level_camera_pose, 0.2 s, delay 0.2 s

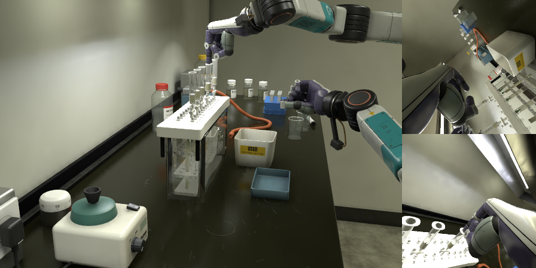R 25 135 1064, -31 92 22, -66 -38 65, 0, tips 21 45 80, 18 49 119, 6 37 87, -9 31 78, -20 32 71. L 201 235 1053, -96 0 28, -28 0 -96, 0, tips 17 -34 104, 19 -62 105, 7 -36 87, -9 -32 78, -18 -32 70. Camera 441, 0 29 96, 100 -1 0
R506534516469592522434462565000t500500500i500500500m500500500r500500500l500500500 L550559513404500528472500404000t500500500i500500500m500500500r500500500l500500500

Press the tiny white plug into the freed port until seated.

R506537516470593522433463565000i500497498m500500501l501500500 Lr500500499l501499501
